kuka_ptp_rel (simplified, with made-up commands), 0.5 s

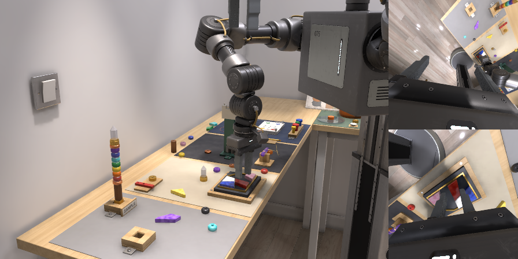R joints 94 -9 -117 104 -62 -3 -101, 387 25 67, 0 0 -100, 85 53 1, 32. L joints 153 23 -140 85 -84 56 129, 495 320 517, 0 0 -100, 0 -100 0, 110. Torso joints 815. Base. Camera 732 1073 542, -17 -94 -29, -98 18 -1

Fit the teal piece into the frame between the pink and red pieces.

R: PTP_REL {A1 3.78, A2 18.62, A3 -0.41, A4 10.93, A5 -0.90, A6 -2.90, A7 6.19}
R: GRIP(52.1)
L: PTP_REL {A1 0.04, A2 0.15, A3 -0.09, A4 0.03, A5 0.01, A6 -0.03, A7 -0.12}
